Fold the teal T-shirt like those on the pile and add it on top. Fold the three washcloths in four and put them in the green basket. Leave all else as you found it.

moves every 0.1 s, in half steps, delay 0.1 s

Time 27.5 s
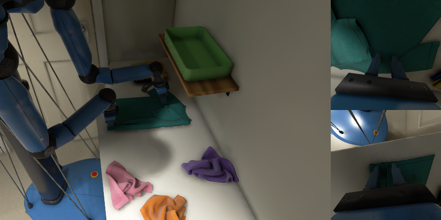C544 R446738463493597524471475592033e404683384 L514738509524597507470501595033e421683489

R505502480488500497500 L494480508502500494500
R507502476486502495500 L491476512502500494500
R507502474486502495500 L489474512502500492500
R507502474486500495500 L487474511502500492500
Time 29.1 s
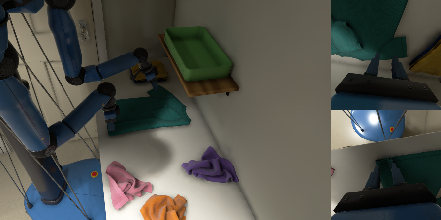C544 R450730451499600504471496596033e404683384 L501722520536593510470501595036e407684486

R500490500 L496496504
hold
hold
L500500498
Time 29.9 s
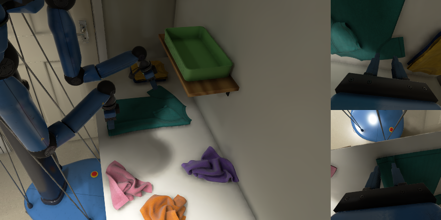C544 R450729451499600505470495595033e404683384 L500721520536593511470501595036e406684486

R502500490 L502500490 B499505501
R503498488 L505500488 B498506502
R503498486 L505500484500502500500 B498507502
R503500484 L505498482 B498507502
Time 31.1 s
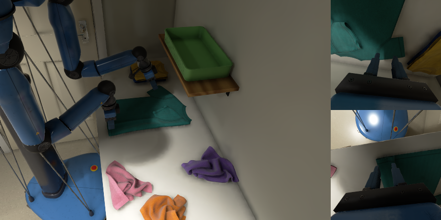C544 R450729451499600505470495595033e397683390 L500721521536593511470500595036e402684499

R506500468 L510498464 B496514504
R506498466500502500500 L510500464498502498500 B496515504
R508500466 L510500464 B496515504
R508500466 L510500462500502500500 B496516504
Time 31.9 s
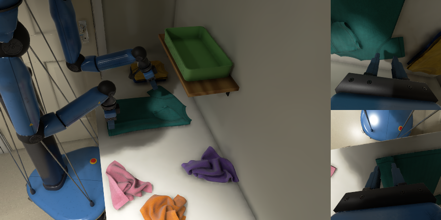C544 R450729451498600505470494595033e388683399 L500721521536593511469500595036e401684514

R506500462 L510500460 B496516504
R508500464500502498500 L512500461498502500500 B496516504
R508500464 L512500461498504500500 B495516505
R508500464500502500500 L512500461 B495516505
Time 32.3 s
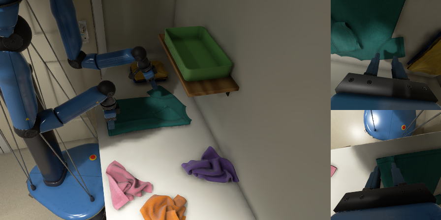C544 R450729451499600505470495595033e383682406 L500721521536593511470501595036e401683521

R506498464 L510498462 B496516504
R506498464498502500500 L510498462500502500500 B496515504
R508500466 L512500463 B496515504
R507502468500502500500 L512500465500502500500 B496514504
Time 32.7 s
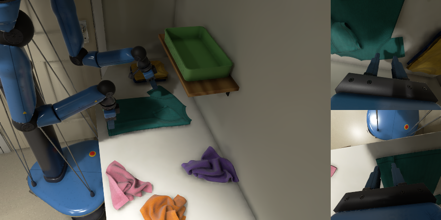C544 R450729451499600505470495595033e380682413 L500721521536593511470501595036e402683527

R506500468 L510500464 B496514504
R506500468500502500500 L510500466 B496514504
R505500470 L509498468500502500500 B496513503
R505498474 L507498470 B496512503
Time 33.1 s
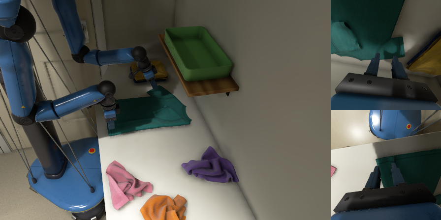C544 R450729451499600505470494595033e376682421 L500721521536593511470500595036e403683532

R505498474 L507500470 B497512503
R505500474498502500500 L507500472498502500500 B497511503
R505500476 L507500476 B497510503
R505500478 L507500478 B497509503
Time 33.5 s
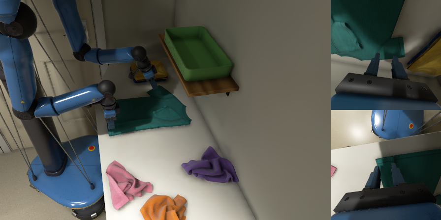C544 R450729451499600505470495595033e374682427 L500721521536593510470501595036e403683536

R503500480500502500500 L505498478 B498508502
R503500482 L505498480 B498507502
R503500484 L505500484500502500500 B498507502
R503500488 L505500486 B498506501
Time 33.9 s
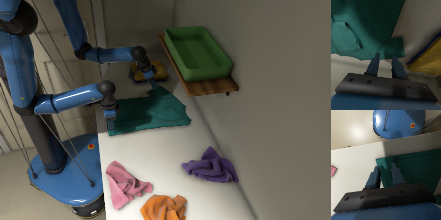C544 R450729451498600505470495595033e373682432 L500721521536593510470501595036e404682539

R502500490 L503500488 B499505501
R502500492 L502500492 B499504501
R502500494 L502498494
R500500496 L502498496 B500501500
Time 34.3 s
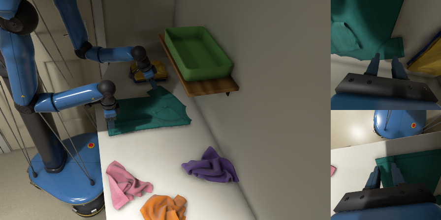C544 R450729451498600505470495595033e373682434 L500721521536593510470501595036e404682540

L500500496
L500500498
R500498500
hold
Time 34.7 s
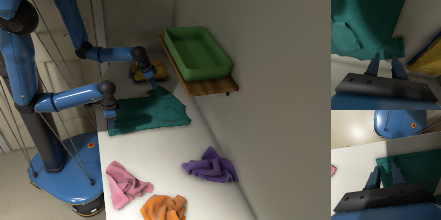C544 R450729451498600505470495595033e373682434 L500721521536593510470501595036e404682540

hold
hold
hold
R495500516 L502504508500500502500
R490500534498502500500 L503510518500502504500
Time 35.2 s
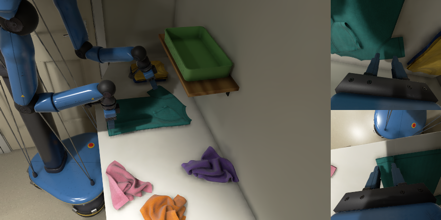C544 R450729451499600505470495595033e373682434 L500721521536593510470501595036e405682540

R486500551498504500500 L507514530500504506500
R483500563498504500503 L508518538500504508500
R481502569498504498500 L508520540498504510500
R481502571498504498500 L508520540498504510500
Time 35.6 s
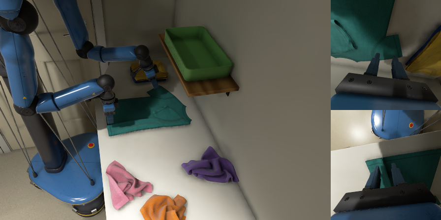C544 R446729464499600503472497596033e375682429 L502725528531595509472500596036e407682541

R481500571498504500500 L510520539500504510500
R481500571498504500500 L510520537500504510500
R483506571498504500500 L509520530497504512500
R483510571 L509518522497502516500
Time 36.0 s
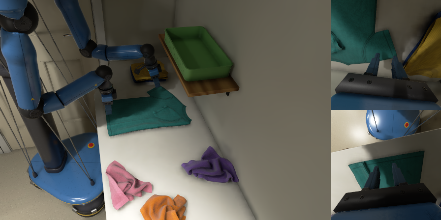C544 R442729479500600500475500597036e382683429 L504730537524597506475499597036e412680543

R483512571 L507518516495500518500
R483516571 L507520512495500520500
R485522567 L508524508495500522500
R485528557 L508526508495500520500
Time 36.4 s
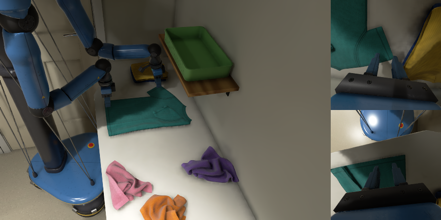C544 R438733495500600499476501597036e389683434 L506734540509600503476499597036e422677543

R490534536 L504526504495500514500
R497532512 L502522502498500508500
R500520500 L500512500
hold
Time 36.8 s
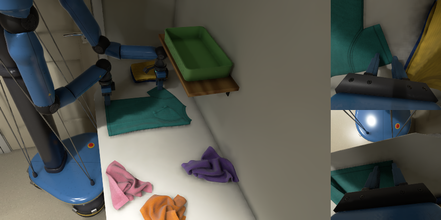C544 R437740501500600500476500597036e391684436 L506740541500600500476500597036e427675544

hold
L500500500
hold
R500502500 L500502500
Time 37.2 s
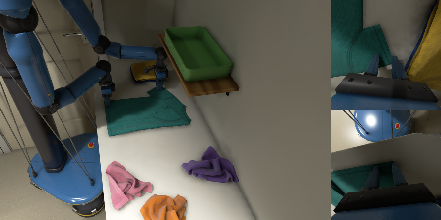C544 R437740501500600500476500597036e391684436 L506740541500600500476500597036e427675544

R498504500 L500504500
R498506500 L500506500
R500506500 L500506500
R500508498 L500508498
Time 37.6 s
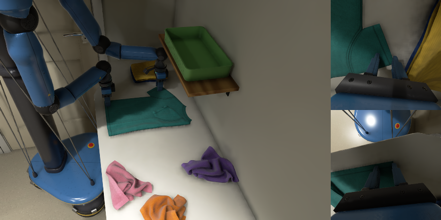C544 R437741501500600500476500597036e391683436 L506741541500600500476500597035e427675544

R500508494500500500493 L500508494500500500494
R502506492 L500506492
R502506492500500502490 L500506492500500500490
R502506492 L502508492500500500490
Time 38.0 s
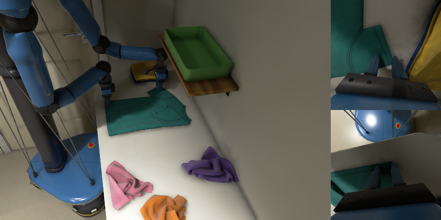C544 R437741500500600500476500597026e390683436 L507741540501600500476500597035e427675543

R502506492500500500490 L500506494500500502490
R502506492500500500490 L498506494500500502490
R500506494502500500496 L500506492500500500490
R500506492 L500506494500500500496
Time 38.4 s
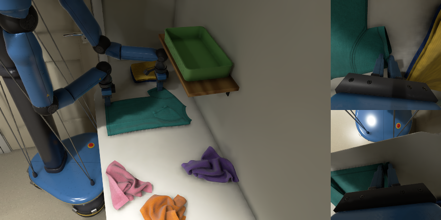C544 R437741499500600500476500597012e390683435 L507741538501600500476500597016e428675543

R502506492500500500496 L500506494500502502492
R502506492 L500506494
R502506492500500500495 L500506494500500500495
hold
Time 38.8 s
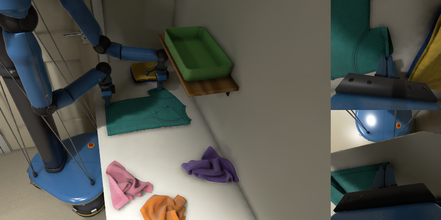C544 R438741498500600500476500597004e389683434 L508741537500600500476500597004e428674542

L498508498
hold
L498506498
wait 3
R500502496 L498496498500500498500
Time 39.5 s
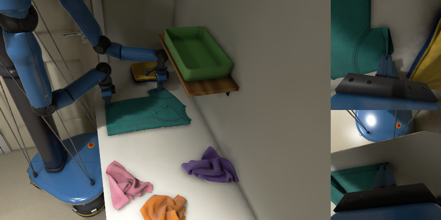C544 R438741498500600501476500597004e389683434 L508741537501600501476500597004e428674542

R500498496 L498486494500500494500
R500492496498500502500 L500472490502500490500
R498488494 L503462486505500484500
R498488494 L503462482505500480500
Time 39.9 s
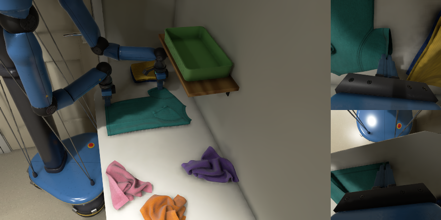C544 R438739497499600500476500597004e389683434 L508735535508600502476500597004e423677542

R500490494 L505466480505500480500
R502490494 L505470476505500480500
R502490492 L505472474505500478500
R502490492 L507472472507500478500
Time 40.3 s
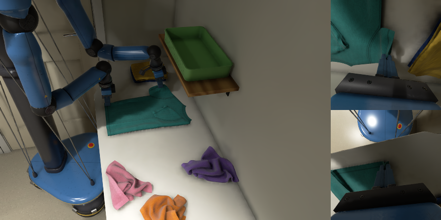C544 R438737495499600500476500597004e388683433 L509728530524597506476500597004e416679540

R502490492 L507472468507500478500
R502490490 L510474464505500482500
R503492488 L510478462503500486500
R503494488 L510480458503500488500
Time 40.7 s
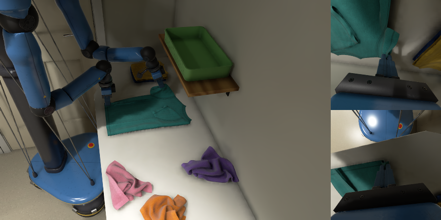C544 R438735493499600500476500597004e388683433 L511722522537592510476499597004e413680538

R503494488 L510482456502500490500
R503494486 L512484455502500492500
R503496486 L512490455
R503498486 L510492454
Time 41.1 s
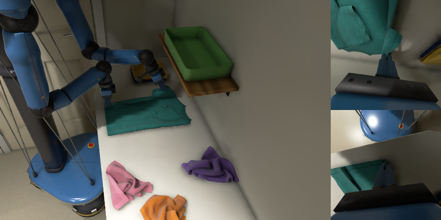C544 R439734490499600500476500597004e386683431 L514719512543590512476498597004e415679534

R503498486 L510496452
R503500488 L512500453
R505500488 L512502453498500502500
R505502486 L510506452498500504500
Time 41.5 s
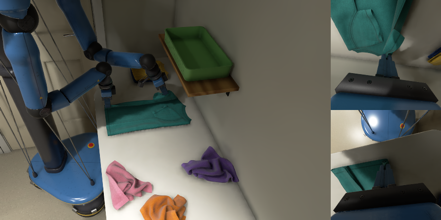C544 R440734487499600500476500597004e385683431 L516719502542590512475499597004e420676530

R503504486 L510512454498502506500
R503504488 L510514456498502508500
R503506488 L510516456498500510500
R503508488 L510522458495500512500
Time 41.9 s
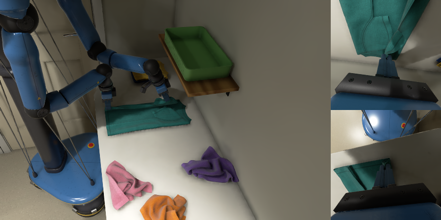C544 R441735484499600500476500597004e383683430 L518722492537593510476499597004e427672524

R503508488 L510526460495500514500
R503508488 L510530462495500516500
R502510490 L508534466495500516500
R500512492 L505538472495500516500
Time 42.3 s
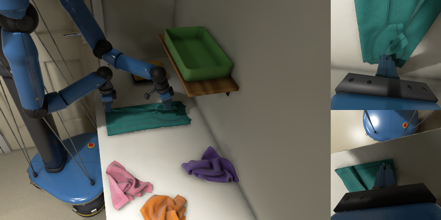C544 R441737482499600500476500597004e382683429 L521729483525596507476499597004e436665518

R500514494 L505538478495500514500
R500512496 L503532484495500512500
R500508498 L500524490496500508500
R500504498 L500512496
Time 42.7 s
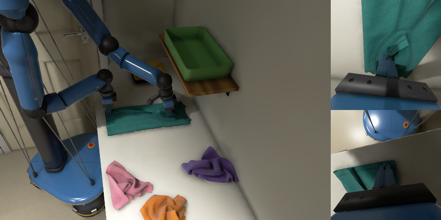C544 R442739481499600500476500597004e382683429 L521737479517598504476500597004e444658514

hold
hold
hold
R500500496500500500510 L502498496500500500510
R500498492500500500529 L502496490502500500529
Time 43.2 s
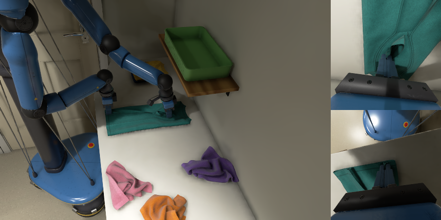C544 R442739481500600500476500597004e381683429 L521737479517599504476500597004e444657514

R503492486 L503490484502500498500
R503486484500500498535 L501484482502502496526
R503472486 L493474482502502490500
R503460488500500500511 L485462483505500482503
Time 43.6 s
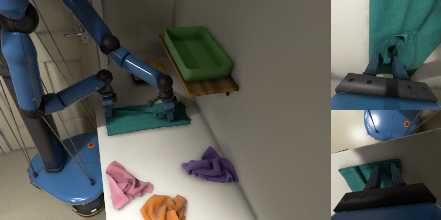C544 R442735477500600500476500597039e380682428 L521733475520598506477499597039e442658512

R503456486500498500500 L476456491505502482500
R505460482500492498500 L468458496505506488500
R507474470498484498500 L462468508506514496500
R510486460498478498500 L457476516506520504500
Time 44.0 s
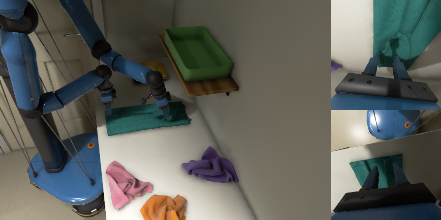C544 R443727473501600500470500595043e378682428 L515724475530595508482497598042e431667515

R510490454500474496500 L453480522506522508500
R510492454500474496500 L453480524506524508500
R510492454498474496500 L451482522506524506500
R510492456498474496500 L453482520504522506500
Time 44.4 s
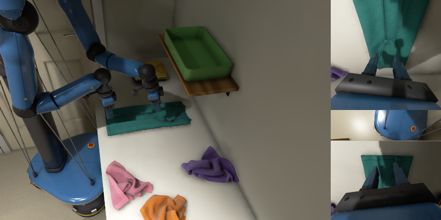C544 R446725463504600501451501587043e373681428 L504720479526596507500493600042e423673521

R510492464500480496500 L463486516504516506500
R507494474500486498500 L475490513504512506500
R503498486 L486496507
L496498502
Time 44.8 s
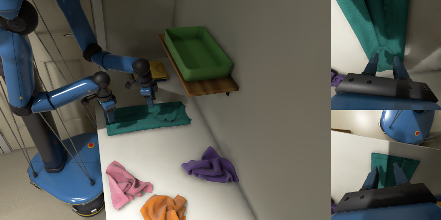C544 R447724457505600501442502581043e370681430 L498717482523597506510491599042e420675523

hold
hold
R500498500 L500498500
R500488500e500490500 L500490500e500490500
R500474500e500474500 L500474500e500474500
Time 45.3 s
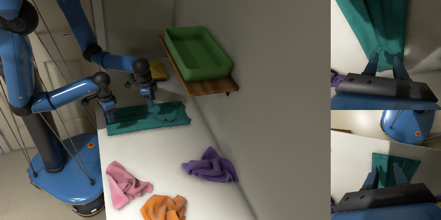C544 R447723457505600501442502581043e370680430 L498716482523597506510491599042e420674523

R500460502e500462500 L500458500e502462500
R500450502e502460500 L500450500e502458498
R500450500e502460500 L500450500e502458498
R500458500e500460500 L500456500e500460500
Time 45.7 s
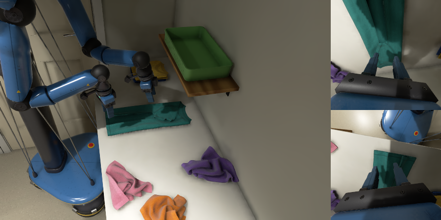C544 R447713457505600501442502581043e371671430 L498706482523597506510491599042e420665523

R500466500e498460500 L500466500e500460500
R500478500e496464498 L500480500e498466502
hold
hold
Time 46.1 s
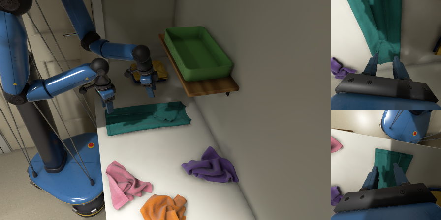C544 R447708457505600501442502581043e370664430 L498701482523597506510491599042e420659523

hold
hold
hold
R500502498500492500500 L488502503500506502500
R502506494500482500500 L474508509502514504500
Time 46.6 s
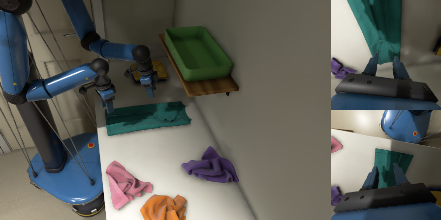C544 R447708457505600501441502581043e370665430 L498701482523597506511491599042e419659524

R504510492498474502500 L457512512502522506500
R504512492498468502500 L445516515502526508500
R506514490498466502500 L443518517504528508500
R506514490498466502500 L443520517504530508500
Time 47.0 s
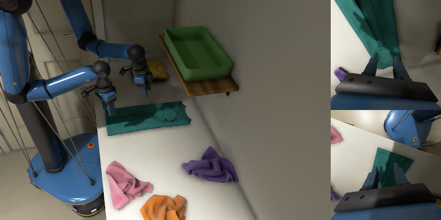C544 R448711455504600501425502567043e371665431 L488704485519598504528491596042e412663529

R506514490498466502500 L443520515502528508500
R507512488498466502500 L441520515502528508500
R506512490498466502500 L441518517504530508500
R506514492500466502500 L443518517504528508500
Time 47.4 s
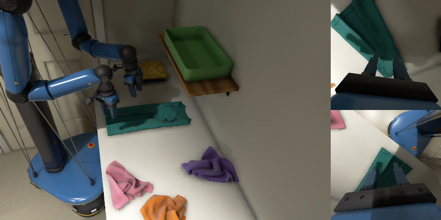C544 R450714453502600501410501545043e372665433 L475709489514599502549491587042e402666535

R504514492500466502500 L443518515502528508500
R504516492498466500500 L445520513502530508500
R504518494498468500500 L448524506504530508500
R502520496498470502500 L454528496502530508500
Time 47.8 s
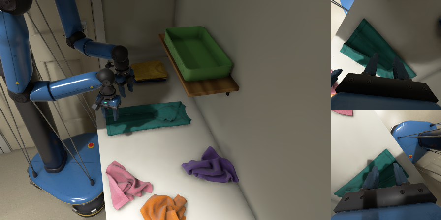C544 R451717451501600500402501519043e373665433 L462713492508600502568493573042e395667540

R502522498500472500500 L459532486500532506500
R502526500500472500500 L461534478500534504500
R500526502500474500500 L461534476500534504500
R498526504500474500500 L463534476500534506500
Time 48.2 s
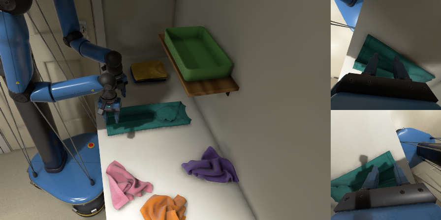C544 R452723451500600500400500497043e374665433 L453721488504600501585496553042e392667542

R498526506500474500500 L463536476500534506500
R500528504500474500500 L465538478500534504500
R500538502500480498500 L473544485500526504500
R500548502500488498500 L480550489500516502500
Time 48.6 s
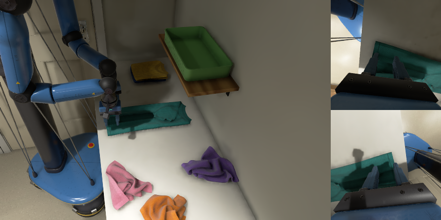C544 R451729452500600500402500478043e374665433 L445729483501600500595499530042e391667542

R500546502500494500500 L490546494500508500500
R500536502 L498538498
R500520500 L500520500
hold
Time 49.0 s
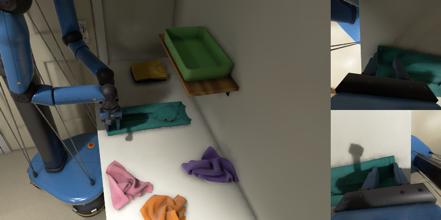C544 R451739452500600500403500474043e375666433 L443739482500600501597500525042e392667542

hold
hold
hold
L502500500
R500502500 L502502500
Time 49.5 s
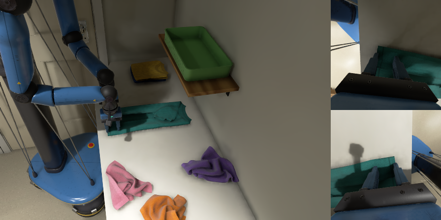C544 R451739452500600500403500474043e375666433 L443739482500600500597500525042e391667542

R500506500 L500504500
R500506500 L500506500
R500506500 L500506500
R500506500 L500506500
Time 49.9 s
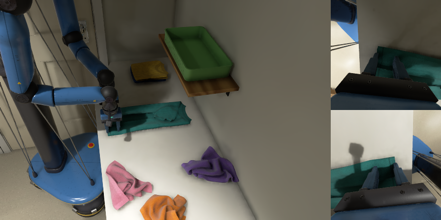C544 R451740452500600500403500474043e375666433 L443740482500600500597500525042e392667541

R500506500 L500506500
R502506500 L502506500
R506506502500500500494 L506506502500500500495
R508506502 L508504502
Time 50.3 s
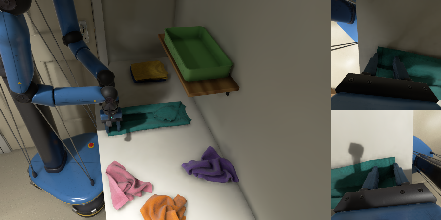C544 R452740452500600500403500474043e376666434 L444740482500600500597500525042e392667541

R508506502500500500490 L508506502500500500490
R508506502 L508506502
R506506500502500500490 L508504502500500500490
R508506500502500500490 L508506502500500500490
